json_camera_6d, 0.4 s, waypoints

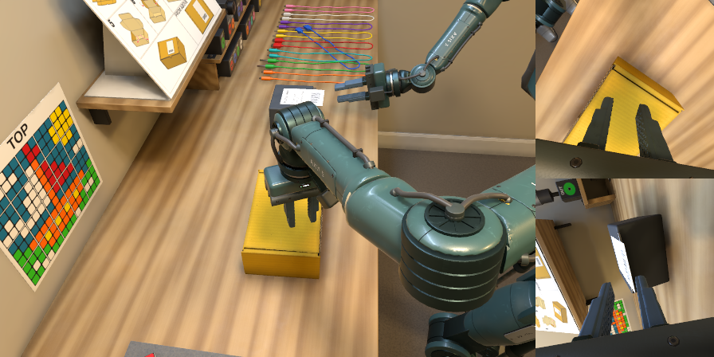R 194 -228 1201, -94 11 31, 30 71 64, 26. L 60 68 800, 7 69 72, -97 22 -12, 28. Base. Camera 1553, -6 -72 -69
{"right": {"position": [0.194, -0.228, 1.201], "rotation": [0.151, -0.692, 0.706, 0.295, 0.713, 0.636], "gripper": 0.026}, "left": {"position": [0.060, 0.068, 0.800], "rotation": [0.244, 0.688, -0.683, -0.967, 0.224, -0.119], "gripper": 0.028}, "base": [0.000, 0.000, 0.000]}

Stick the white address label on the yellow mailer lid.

{"right": {"position": [0.194, -0.228, 1.201], "rotation": [0.151, -0.692, 0.706, 0.296, 0.713, 0.636], "gripper": 0.026}, "left": {"position": [0.000, 0.069, 0.790], "rotation": [-0.125, 0.735, -0.667, -0.989, -0.038, 0.143], "gripper": 0.028}, "base": [0.000, 0.000, 0.000]}
